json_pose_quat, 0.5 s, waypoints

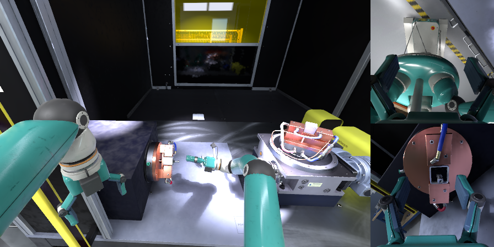R 562 -482 181, 78 62 10, 48 -50 -72, 70. L 434 -65 373, 0 0 -100, 0 -100 0, 96. Camera 128 -62 725, 64 -59 -49, -68 -74 0
{"right": {"position": [0.562, -0.482, 0.181], "rotation": [0.500, -0.669, 0.048, -0.547], "gripper": 0.070}, "left": {"position": [0.434, -0.065, 0.373], "rotation": [0.000, -1.000, 0.000, 0.000], "gripper": 0.096}}

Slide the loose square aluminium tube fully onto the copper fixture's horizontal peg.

{"right": {"position": [0.555, -0.488, 0.196], "rotation": [0.500, -0.669, 0.047, -0.548]}, "left": {"position": [0.434, -0.064, 0.373]}}
